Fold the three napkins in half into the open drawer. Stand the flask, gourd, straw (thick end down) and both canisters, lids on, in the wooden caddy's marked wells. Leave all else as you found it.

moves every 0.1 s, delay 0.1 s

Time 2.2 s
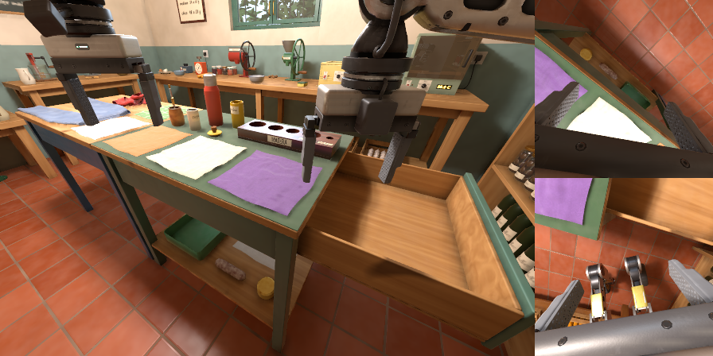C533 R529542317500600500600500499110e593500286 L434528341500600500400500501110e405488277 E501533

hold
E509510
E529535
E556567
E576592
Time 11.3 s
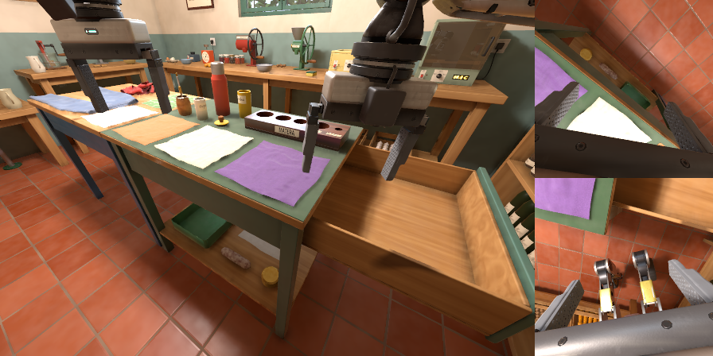C535 R527542314492600497599507490110e595499283 L438528344500600500400500504110e406487280 E503536

R474500491492510513500e500499500
R470498490490513515500e499500500
R466494490488516517500e499500500
R464491490486518518500e499499500
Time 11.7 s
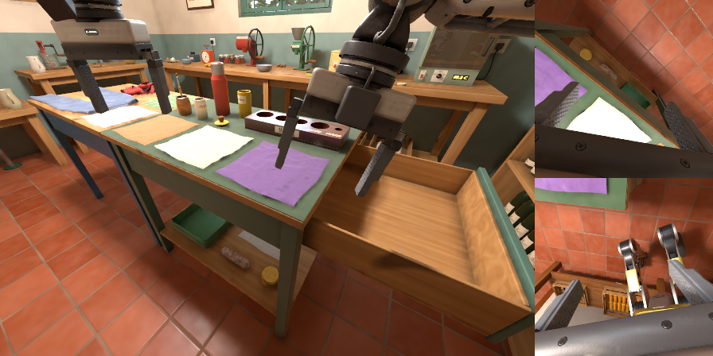C535 R515541310471595487593524471110e594498283 L438528344500600500400500504110e406487280 E503536

R462487491483521519500e500499500
R460483494480524520500e499500500
R459478498477526520500e499500500
R460473504474528520500e499499500
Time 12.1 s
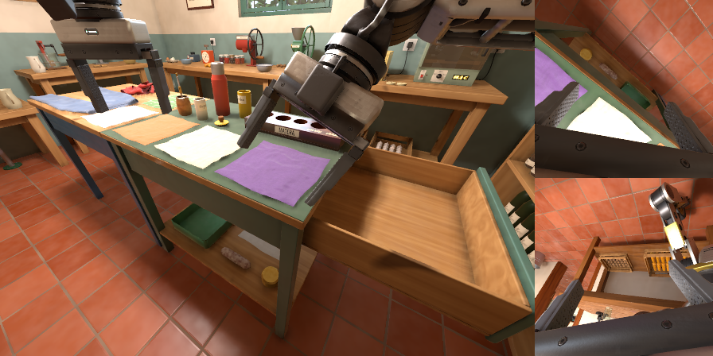C535 R498535307440577478568534436110e594498283 L438527344500600500400500504110e406487280 E503536

R463470511471531521500e500499500
R468468520467533521500e500500500
R473467529464535521500
R480469539462537520500e500500500
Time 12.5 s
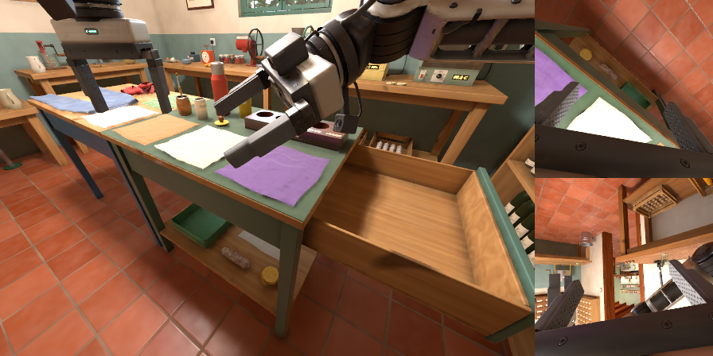C535 R483522313412545485521509403110e593497284 L438527343500600500400500504110e406487280 E503536

R488474547459538520500e499498500
R492481550457537520500e496498502
R488491546456534520500e489499507
R484502541454533519500
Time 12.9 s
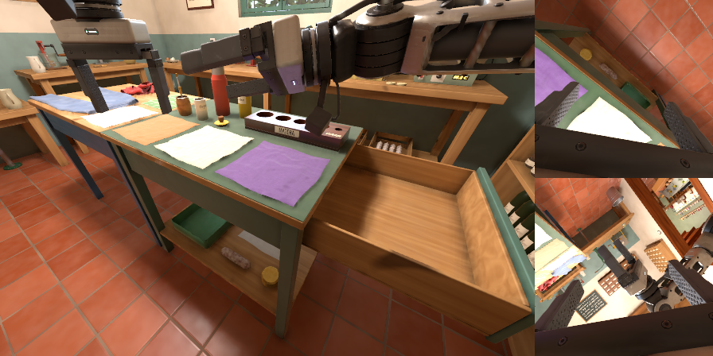C535 R477512333403518518475448418110e592497284 L438528343500600500400500504110e406487280 E503536

R485515537453532516500
R488525532453532515500
R491534524454532513500e476503513
R493543515455531510500e475504513
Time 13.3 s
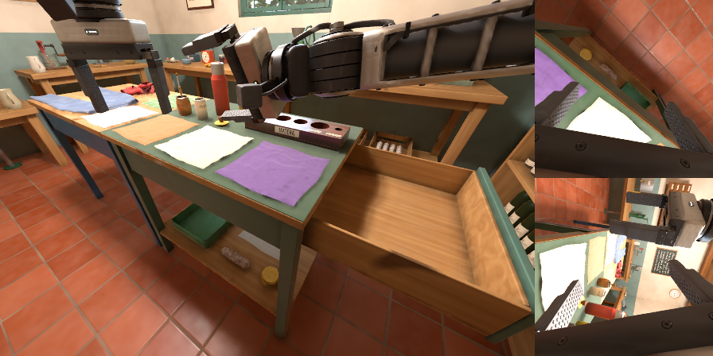C535 R471520348416521550469406488110e583496289 L438528343500600500400500504110e406487280 E503536

R496551505455531506500e473503512
R500554495457531503500
R514542498463530502500
R530522508470529501500e497502502
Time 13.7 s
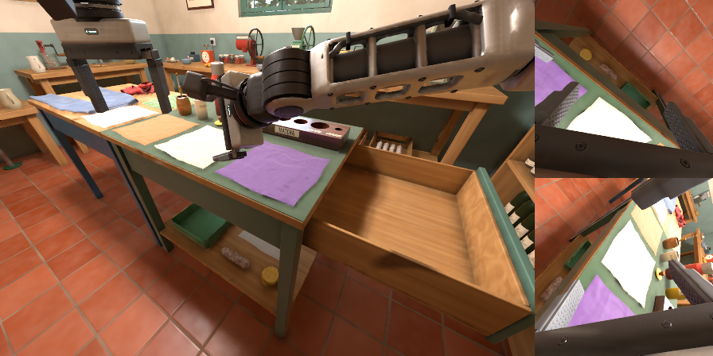C535 R471541349440553560488420559110e572497294 L438528343500600500400500504110e406487280 E503536

R537509510473526501500
R535506503474523501500
R530505495474519501500
R527504489474516500500
